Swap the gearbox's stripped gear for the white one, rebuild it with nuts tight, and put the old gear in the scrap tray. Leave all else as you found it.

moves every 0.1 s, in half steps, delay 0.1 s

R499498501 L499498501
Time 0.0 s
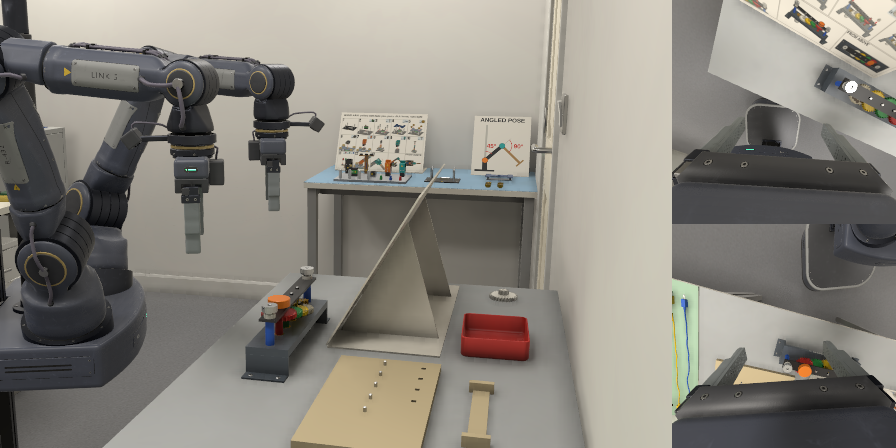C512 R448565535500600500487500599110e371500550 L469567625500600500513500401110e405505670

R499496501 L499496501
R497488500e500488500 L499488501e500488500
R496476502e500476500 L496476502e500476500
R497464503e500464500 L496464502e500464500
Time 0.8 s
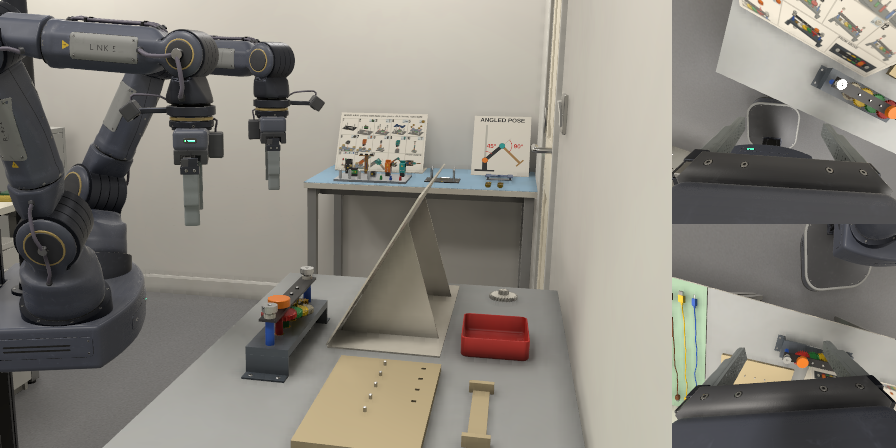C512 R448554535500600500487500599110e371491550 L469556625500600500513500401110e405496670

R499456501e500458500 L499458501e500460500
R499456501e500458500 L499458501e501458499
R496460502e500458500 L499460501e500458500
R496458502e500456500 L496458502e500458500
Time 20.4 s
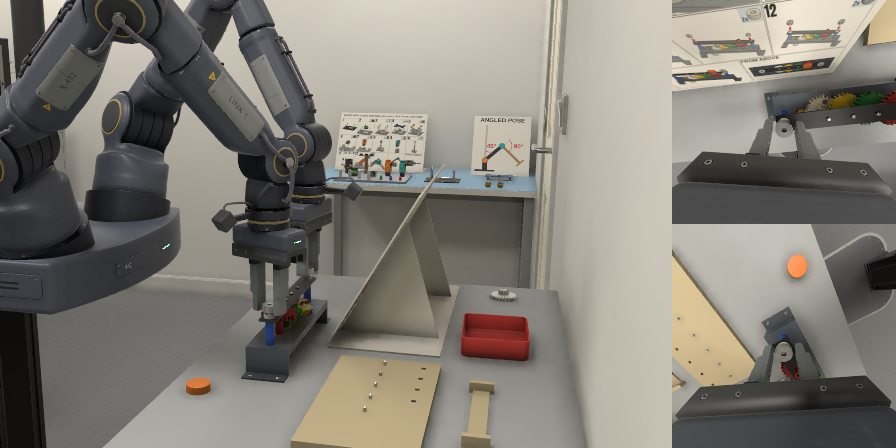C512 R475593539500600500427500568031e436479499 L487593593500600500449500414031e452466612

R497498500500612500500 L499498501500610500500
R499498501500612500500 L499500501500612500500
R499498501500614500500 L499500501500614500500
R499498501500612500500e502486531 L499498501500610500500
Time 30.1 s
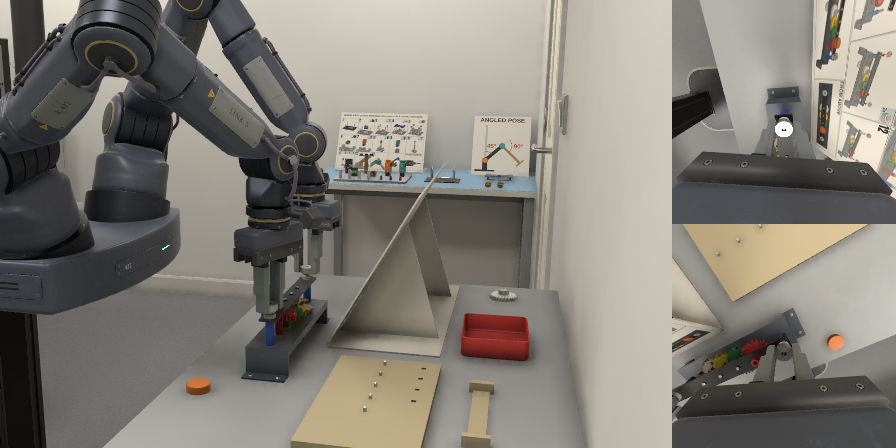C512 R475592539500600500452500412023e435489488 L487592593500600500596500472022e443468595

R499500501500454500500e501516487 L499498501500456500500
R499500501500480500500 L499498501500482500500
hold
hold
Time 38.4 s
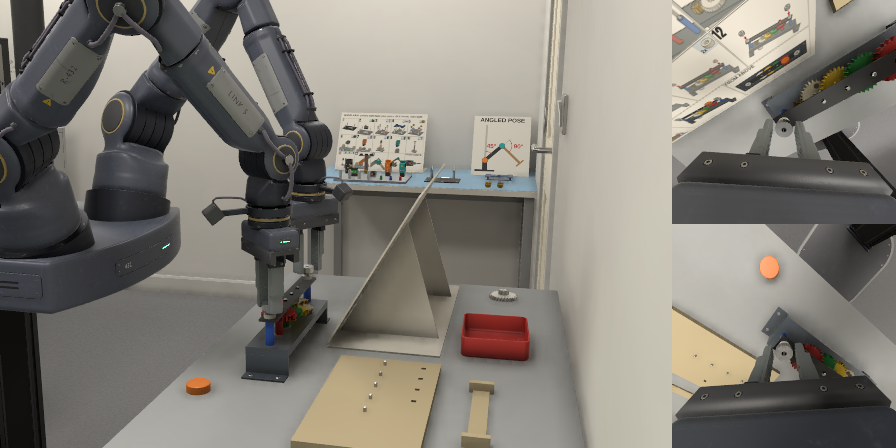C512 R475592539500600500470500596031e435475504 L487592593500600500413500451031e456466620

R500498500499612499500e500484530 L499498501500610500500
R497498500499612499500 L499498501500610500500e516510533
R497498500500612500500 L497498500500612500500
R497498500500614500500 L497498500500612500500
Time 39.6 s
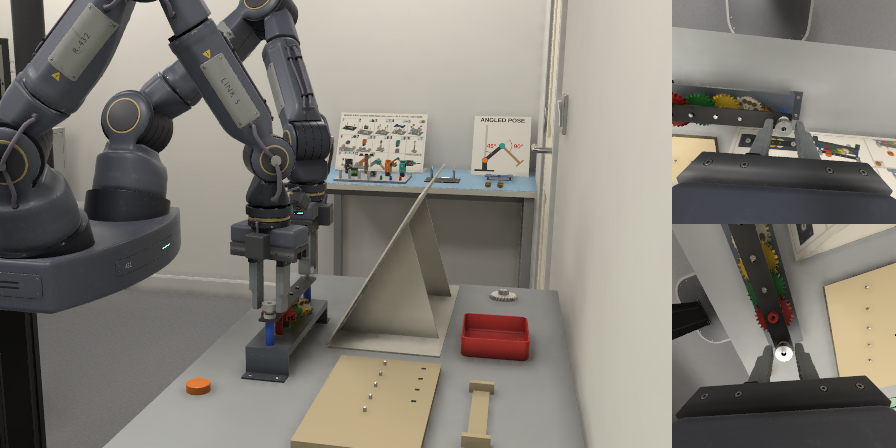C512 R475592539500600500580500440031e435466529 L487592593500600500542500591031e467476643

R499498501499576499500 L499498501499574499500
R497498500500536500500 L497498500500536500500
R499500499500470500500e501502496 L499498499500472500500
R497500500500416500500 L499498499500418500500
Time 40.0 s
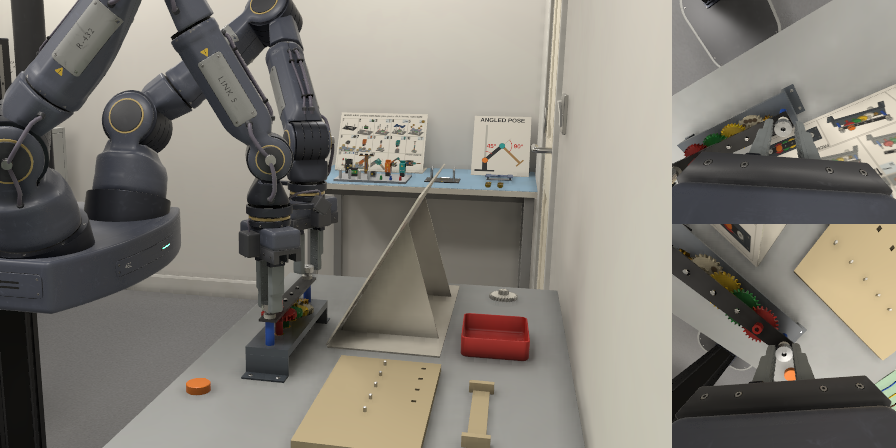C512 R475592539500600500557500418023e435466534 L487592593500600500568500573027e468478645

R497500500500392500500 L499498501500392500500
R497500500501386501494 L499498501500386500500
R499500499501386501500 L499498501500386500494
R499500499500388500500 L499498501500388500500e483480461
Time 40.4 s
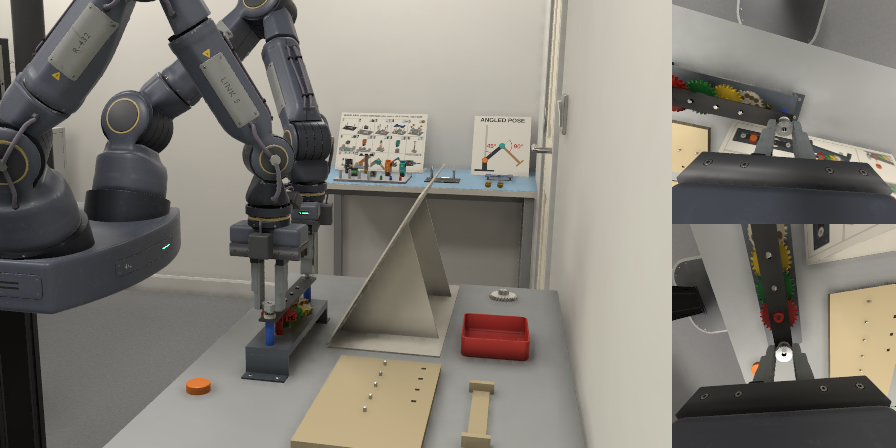C512 R475592539500600500599500483023e435466527 L487592593500600500496500600023e466474640

R499500499500390500500 L499498501500390500500
R499500499500388500500 L499498501501388499500
R499500499500386500500 L497498500501386499500
R499500499500388500500e501520450 L499498499500388500500
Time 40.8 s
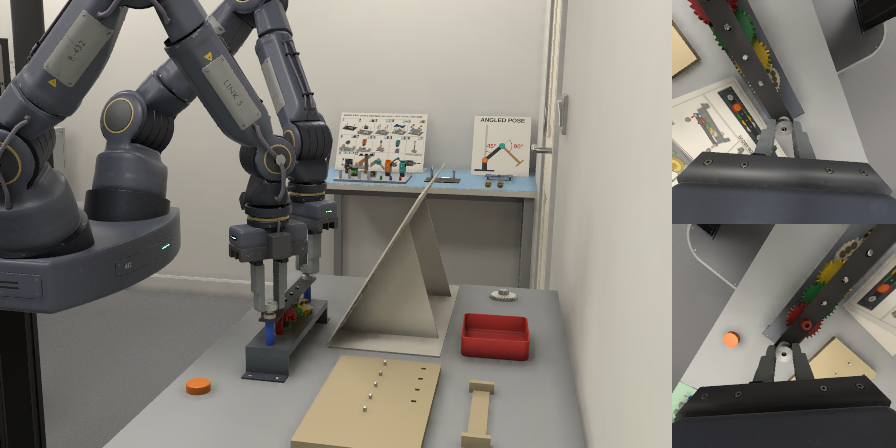C512 R475592539500600500579500562023e435468519 L487592593500600500423500564023e462470632

R500500500500390500500 L499498499500390500500
R500500500500388500500 L499498499500388500500
R500500500500386500500 L500498500500388500500
R500500500500388500500 L500498500500390500500
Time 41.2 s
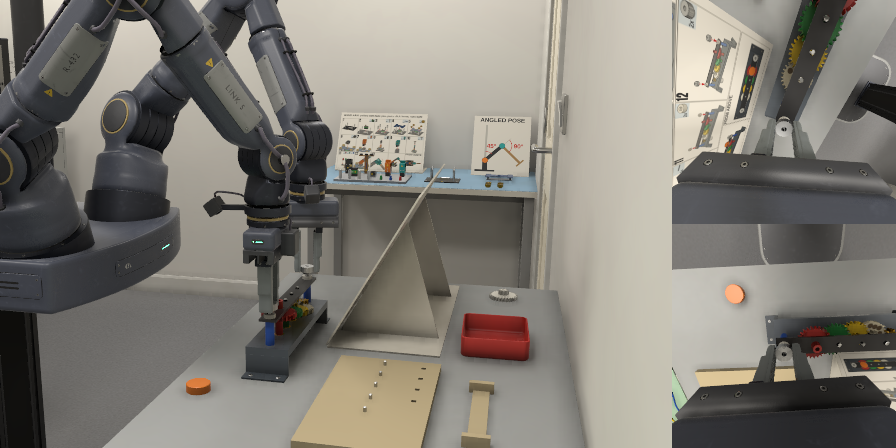C512 R475592539500600500507500600023e435472509 L487592593500600500401500486023e458467625

R500500500500388500500 L500498500500388500500
R501500501500388500500 L500498500500388500500
R500500503500388500500e504526466 L500498500500388500500
R500500503500390500500 L500498500500390500500
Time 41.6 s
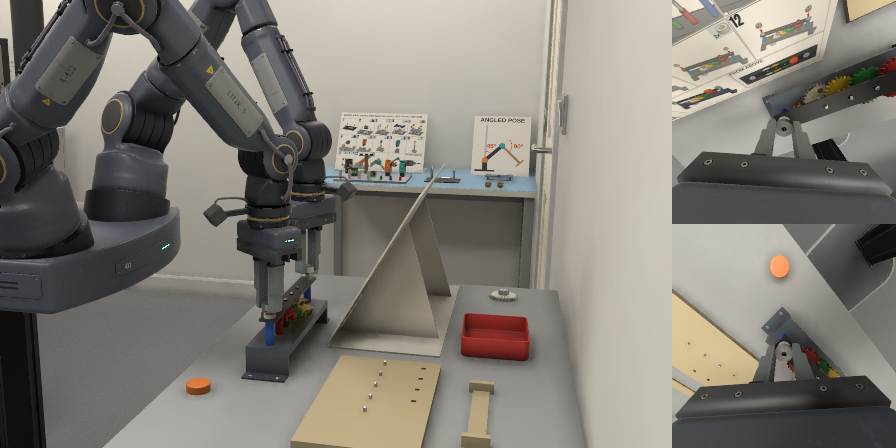C512 R475592539500600500424500565023e435478500 L487592593500600500453500412023e453465614

R500500503500388500500 L500498500500388500500
R500500503500388500500 L500498500500388500500
R499500501500388500500 L500498500500390500500
R497498503501388501500e500528470 L500498500500388500500
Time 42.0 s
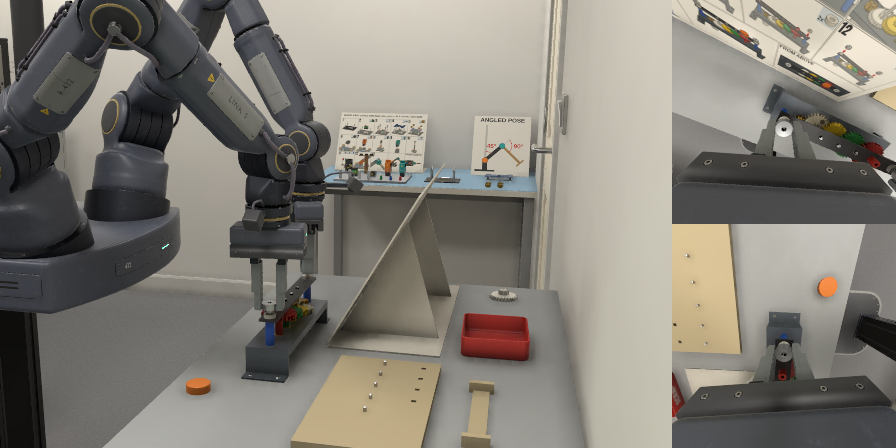C512 R475592538500600500401500487023e435482495 L487592593500600500534500406023e449466606

R497498503501388501500 L500498500500388500500
R497498503500388500500 L500498500501388499500e473512446
R497498503500388500500 L501496501501388499500
R497496503501388501500 L499496501500390500500
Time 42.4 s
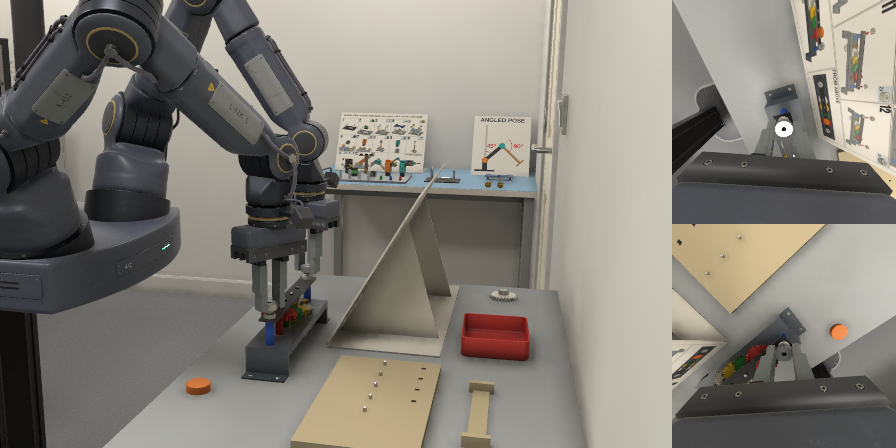C512 R475591539500600500443500418023e435487489 L487591593500600500593500463023e443468595

R497496503501388501500 L499496501500390500500
R499496501500394500500e499526477 L499496501500394500500
R497496500500434500500 L499496501501434499500
R497498500500476500500 L499498501501476499500
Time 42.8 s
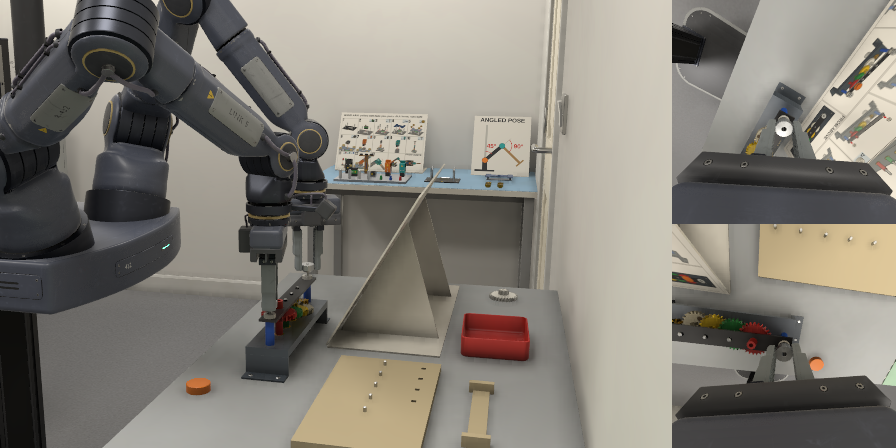C512 R475591539500600500509500400023e434491485 L487591593500600500595500530023e439471587

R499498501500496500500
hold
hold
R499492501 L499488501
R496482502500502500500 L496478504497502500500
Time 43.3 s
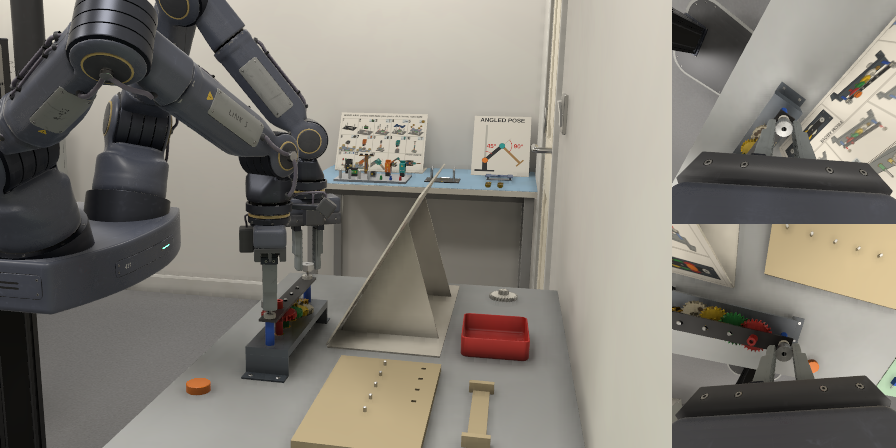C512 R475591539500600500511500401023e434491485 L487590593500600501595500532023e438470587

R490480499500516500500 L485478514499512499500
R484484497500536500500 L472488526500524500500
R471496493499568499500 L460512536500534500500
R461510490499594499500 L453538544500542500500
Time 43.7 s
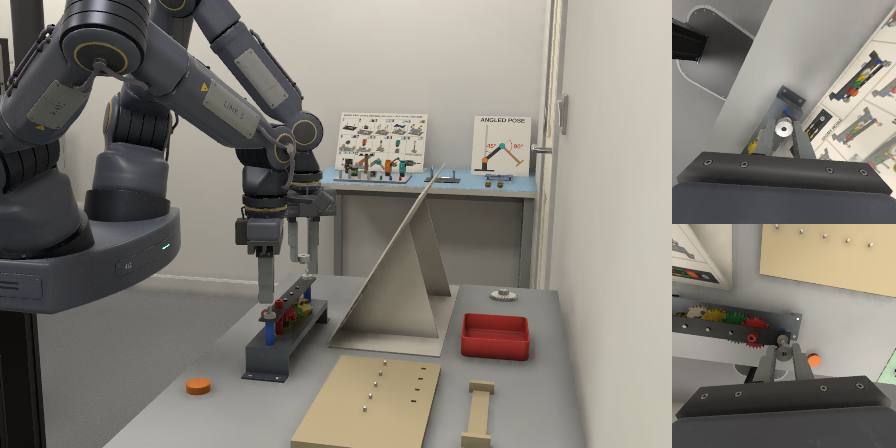C512 R473587538500600500497500400023e432488485 L484587596500600500597500523023e436467591

R455528487500604500500 L452558548500544500500
R454542486500608500500e499492504 L452570548500544500500
R455550487500608500500 L459574541500538500500
R454556489500608500500 L467576532500530500500
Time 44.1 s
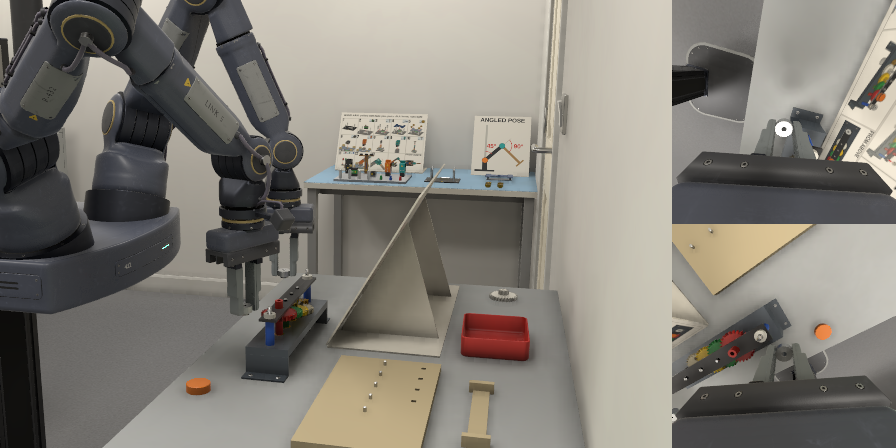C512 R465593535500600500431500428023e430483487 L475599605500600500600500492023e447467600

R457558488500604500500 L480568517499516501500
R460560488500598500500e525520511 L492558506
R465566491500580500500e533536508 L499536501500500500500
R474568493499556501500e539548505 L500516500501500499515
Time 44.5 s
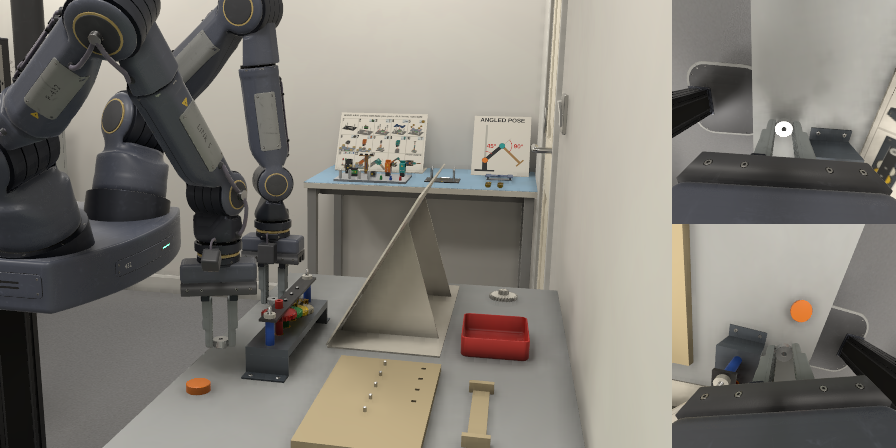C512 R456606532500600500400500496023e434485490 L470614609499600500597500478023e462477608

R486548498500528500500
R496520499499510499515
R499504501 L499500501
hold
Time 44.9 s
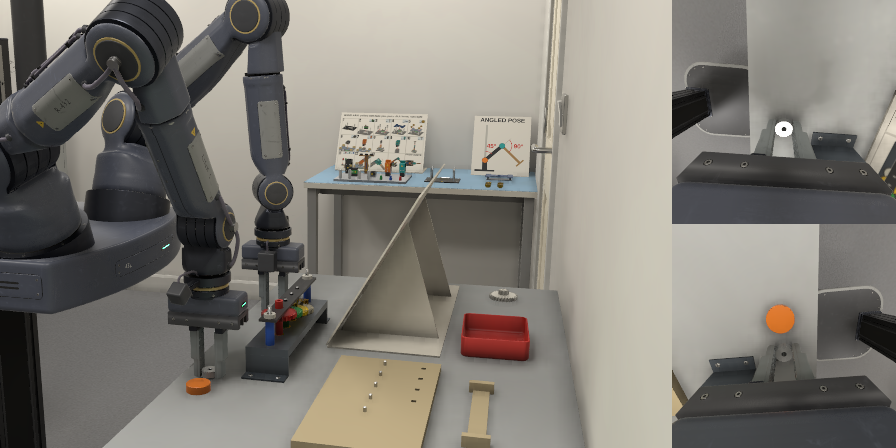C512 R452616532500600500402500522023e439492491 L470616609500600500597500477027e464479608

hold
hold
hold
hold
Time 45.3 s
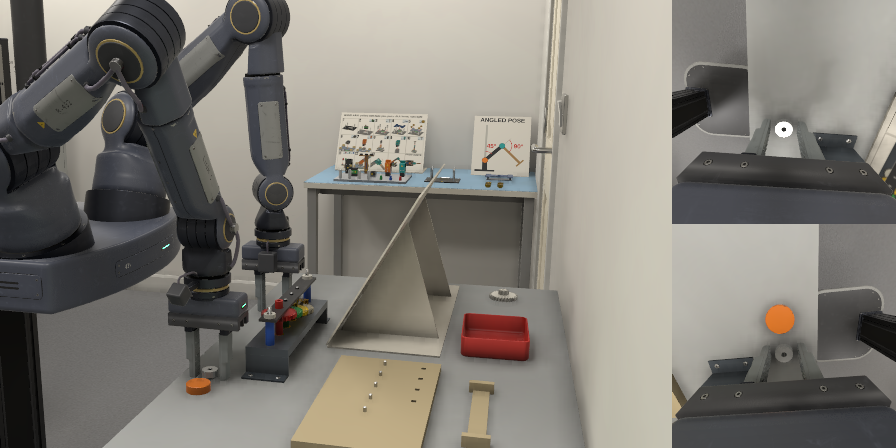C512 R452617532500600500403500522038e440493491 L470616609500600500597500478038e464479608

hold
R497476500
R499454501500500500504
R506438511
R517432523
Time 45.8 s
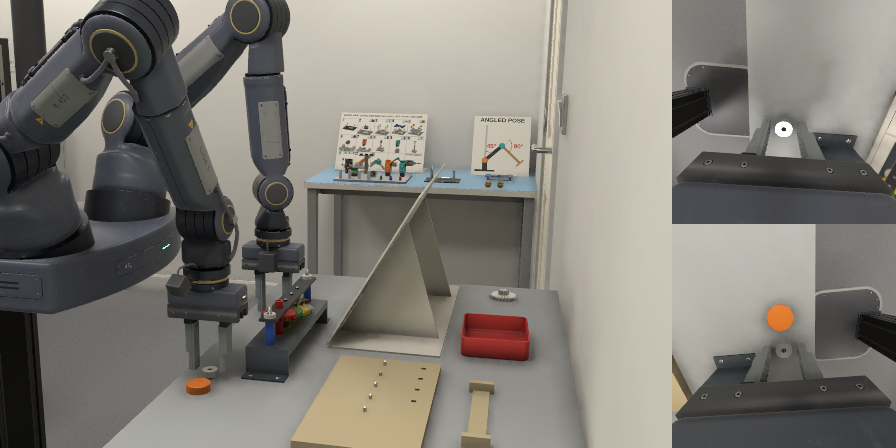C512 R452612532500600500403500522038e437488491 L470616609500600500597500478038e464479608

R532430542
R545428558
R552436568
R557446572
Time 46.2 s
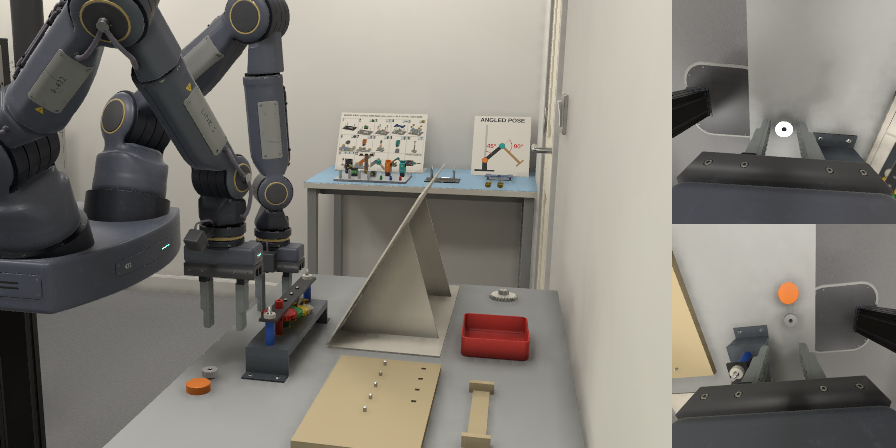C512 R460595541500600500403500522042e434479497 L470616609500600500597500478038e464479608

R560466574e537516533
R558484573
R555504570
R549518562
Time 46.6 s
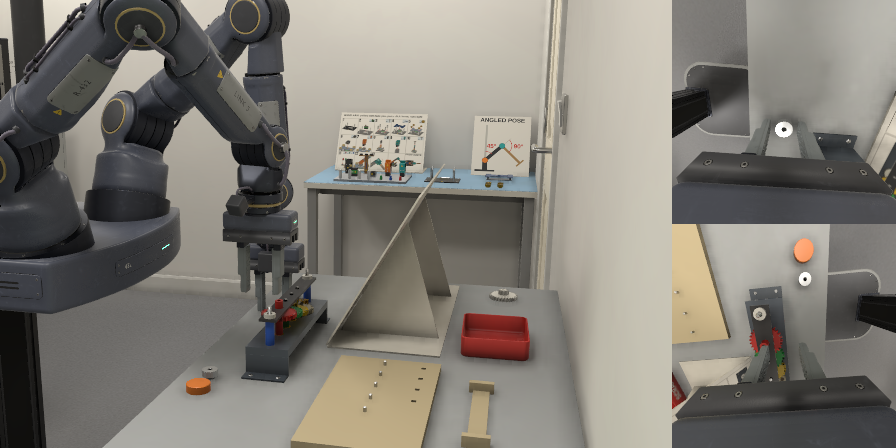C512 R472589555500600500403500522042e440482503 L470616609500600500597500478038e464479608

R537528546
R523534531501500499500
R509532514
R502524504
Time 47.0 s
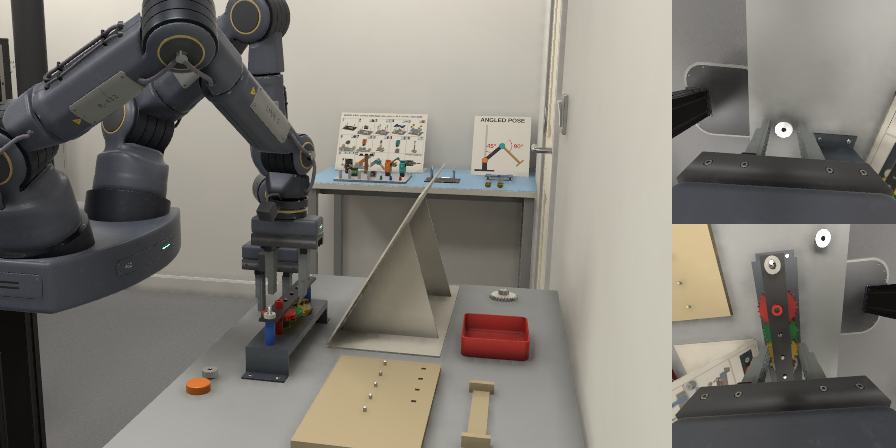C512 R480596566499600500403499522042e450490512 L470616609500600500597500478038e464479608

R500512500
hold
hold
hold
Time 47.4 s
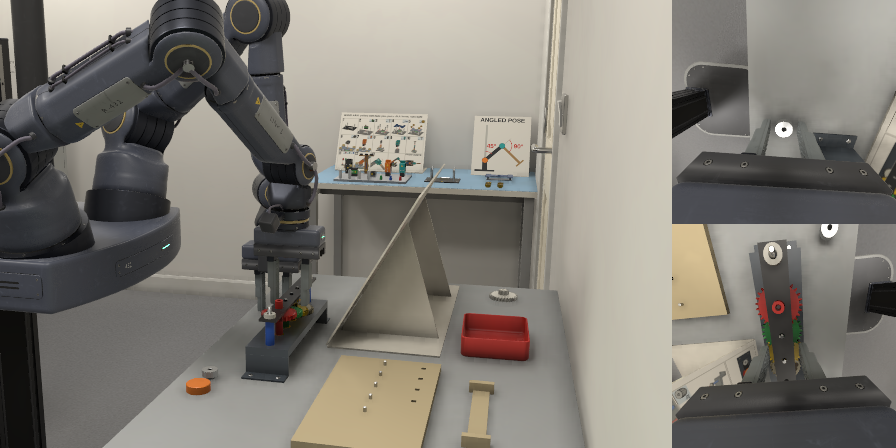C512 R481598566500600500403500522042e451491513 L470616609500600500597500478038e464479608

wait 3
R497500500500500500460
R497500500500500500460
R497498500500500500460
hold
hold
R499500501500500500464
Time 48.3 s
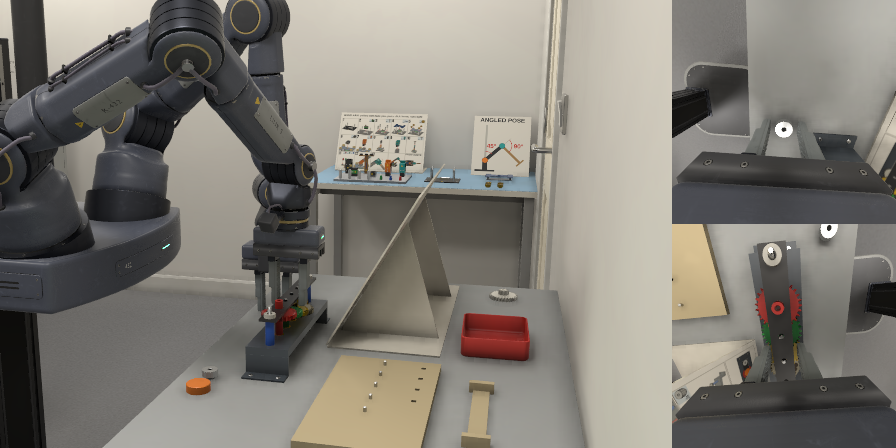C512 R481598566500600500403500522029e451491513 L470616609500600500597500478038e464479608

hold
hold
R497492500
R497482500
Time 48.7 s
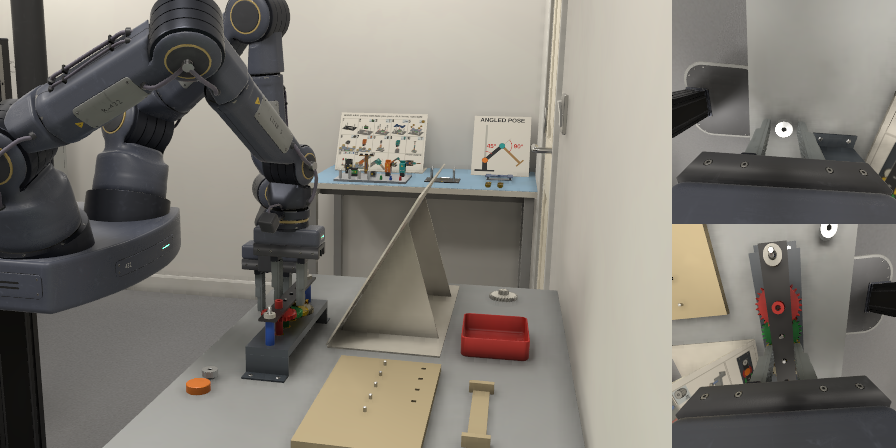C512 R481598566500600500403500522027e451491513 L470616609500600500597500478038e464479608

R497468500 L497498500
R499458499
R498448496
R496442489 L497494500
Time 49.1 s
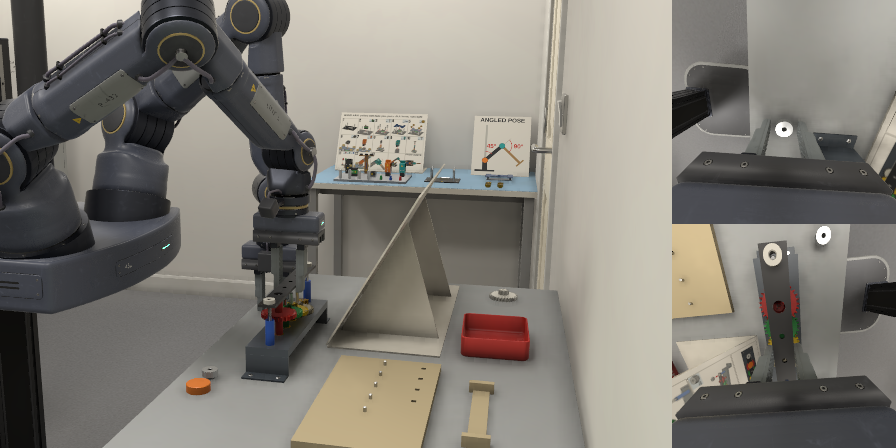C512 R481589566500600500403500522027e447486511 L470616609500600500597500478038e464479608

R494446479e473476473 L499472499
R492458466 L499448499500502500530
R492472455 L499436489500516500500
R491484447 L501438477500536500500
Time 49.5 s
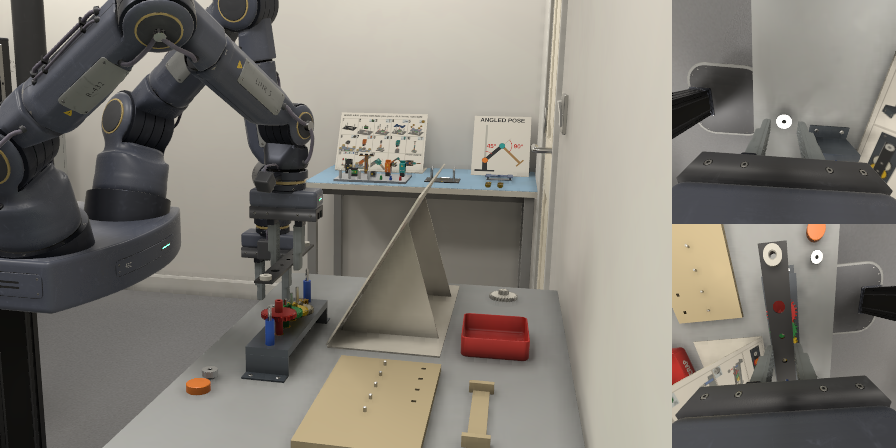C512 R480581560500600500403500522027e442481506 L470609609500600500597500476038e459474606

R491494438 L504446456500568500500
R489500434 L506458439500594500500
R489504434 L507468432500606500500
R489508434 L507474432500606500500
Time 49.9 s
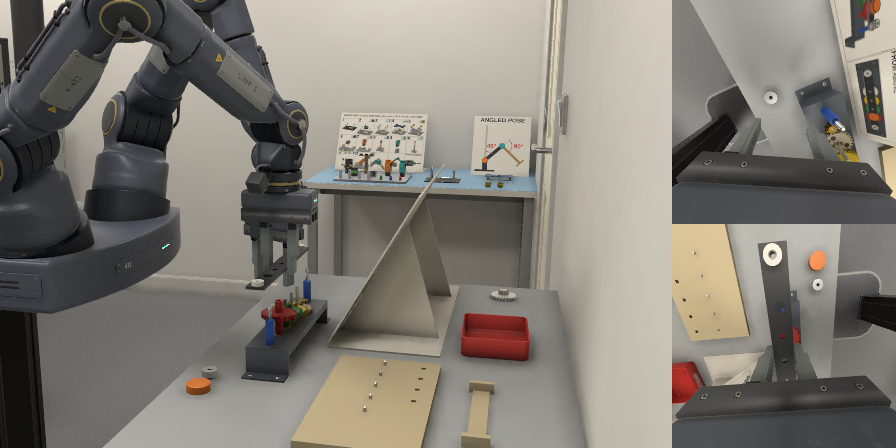C512 R478580545500600500403500522027e434478497 L472597597500600500562500422068e445465602

R487510433 L509478430500610500500
R487510433e469504462 L507480432500608500500
R487510433 L506482430500608500500
R489510434 L506484430500606500500
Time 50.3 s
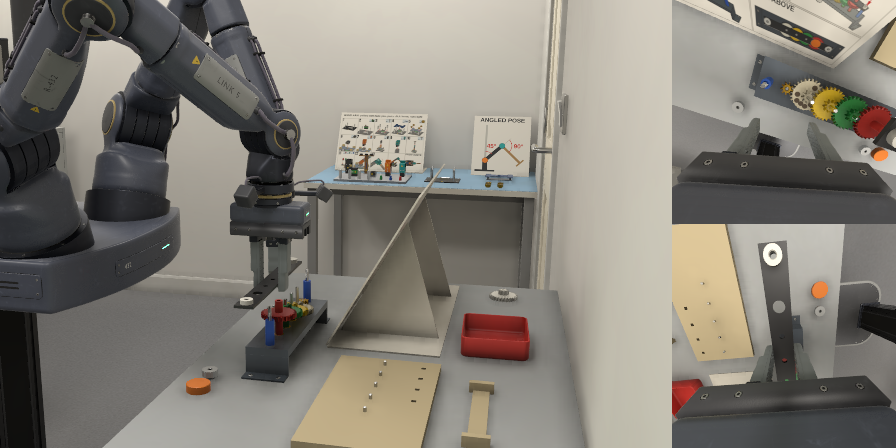C512 R475583530500600500403500522027e427479489 L474593581500600500484500401068e444465601

R489510434 L507488432499606501500
R489510434 L509492433499606501500
R487510433 L509496430500608500500
R488510436 L506502433500606500500
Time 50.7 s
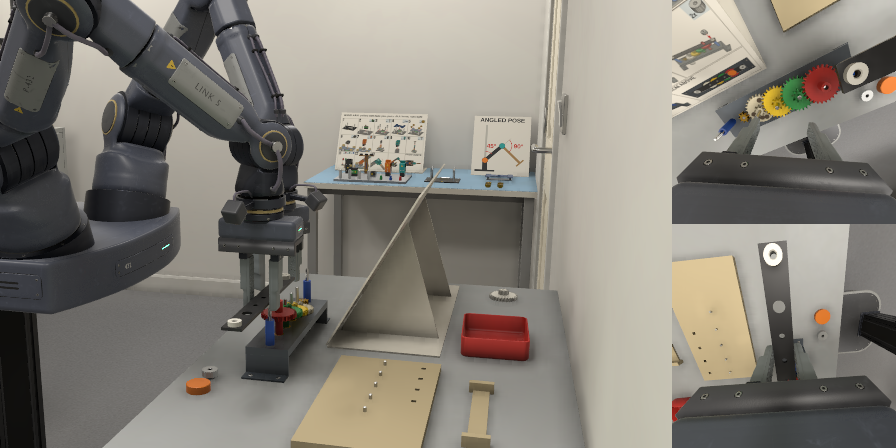C512 R473585515500600500403500522027e420479483 L476591566500600501418500442068e449468601

R488510438 L507506432500610500500
R491510444 L507512434499604499500
R493510454e483512480 L505516449497580500500
R492508464e486512482 L502518470499550501500
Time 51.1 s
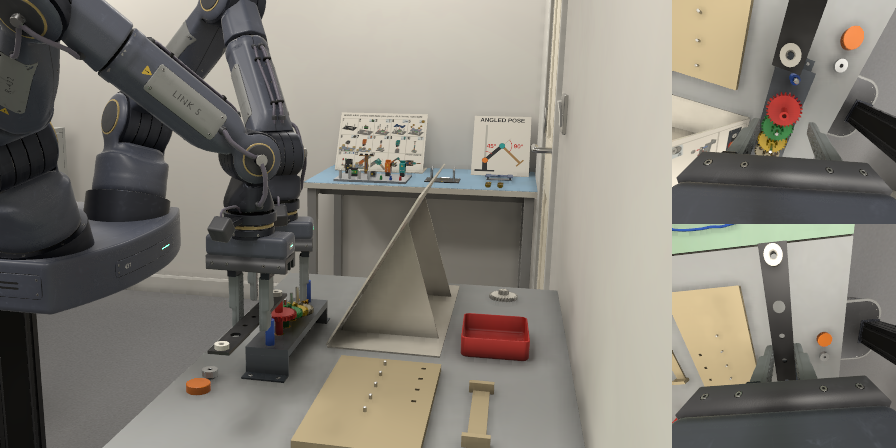C512 R472588504500600500403500522027e416479480 L477593553500600501400500506068e454474599

R494508476 L501518487500526500500
R496506486 L497518497
R497502495 L499514501499500499500
L499508504499498499479
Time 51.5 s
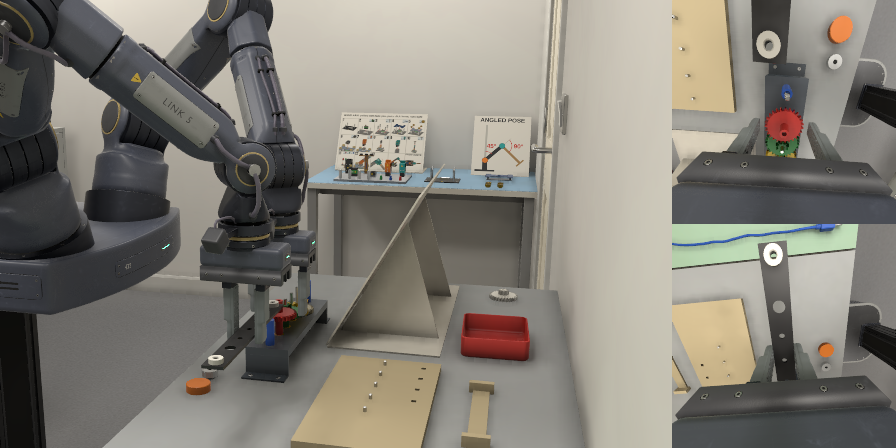C512 R471590499500600500403500522027e414481477 L477597550500600501403500523068e458479597

hold
L499500501
hold
hold
